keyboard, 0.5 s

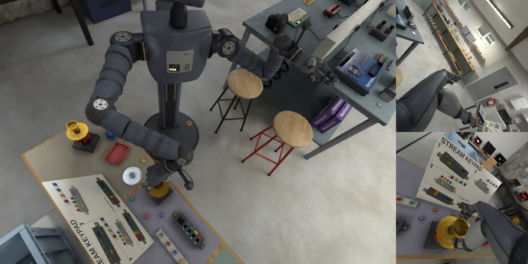R -49 829 185, 0 100 0, -90 0 -43, 51, tips 15 13 124, 24 79 125, 6 80 125, -10 41 65, -21 39 59. L 555 478 519, 17 3 -98, -98 -14 -17, 96, tips 15 12 123, 21 -106 124, 4 -106 125, -13 -107 122, -28 -104 102. Base. Camera 1847, 13 87 47, 99 -14 0

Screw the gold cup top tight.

R> s1 q58
